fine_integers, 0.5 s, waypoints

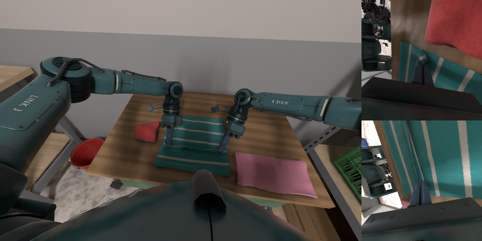R 415 -106 822, -51 26 -82, 85 -3 -53, 2. L 414 104 824, -54 0 -84, 84 -3 -54, 2. Base. Camera 108 12 1294, 67 10 -73, 15 -99 0
41524,-10622,82223,-19018,-17175,2884,224,41372,10447,82437,-19210,-18718,5680,196,0,0,0

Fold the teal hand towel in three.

41541,-10719,82222,-19016,-17174,2884,3824,41376,10447,82438,-19210,-18716,5684,3796,-2,-15,-4
